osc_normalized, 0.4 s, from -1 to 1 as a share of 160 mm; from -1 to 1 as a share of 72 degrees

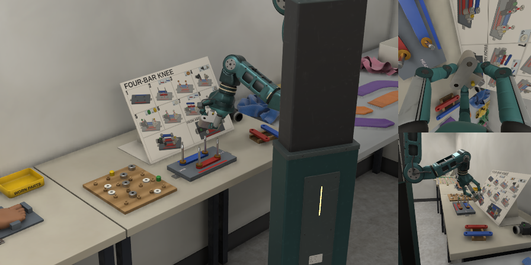R 326 178 122, 55 16 -82, 82 -31 48, 35, tips 0 -25 151, 23 13 151, -22 13 152. Base. Camera -1654 836 1052, 87 -27 -42, -30 -95 -1

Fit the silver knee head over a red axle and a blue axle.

[-0.329, 0.084, 0.068, 0.041, 0.343, -0.394, 0.73, 0.000, 0.000, 0.000, 0.000, 0.006, 0.000, 0.000, 0.000, 0.006, 0.000, 0.000, 0.000]
